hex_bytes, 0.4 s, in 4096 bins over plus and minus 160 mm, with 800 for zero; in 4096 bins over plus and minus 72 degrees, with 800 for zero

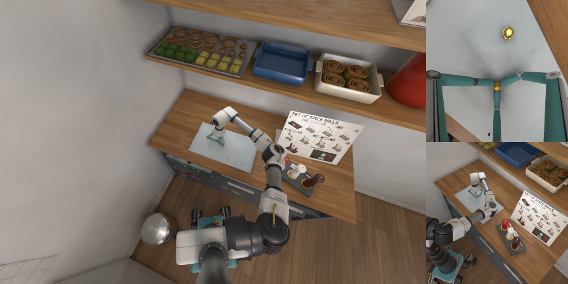R 39 1023 559, 0 100 0, 100 0 4, 13, tips 0 -12 166, 12 6 167, -11 7 167. Base. Camera 1010, 0 88 48, 100 0 0

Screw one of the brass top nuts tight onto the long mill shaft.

80380A6CE800800800FFF8008008007F07FA7F980E7F27EE800800800
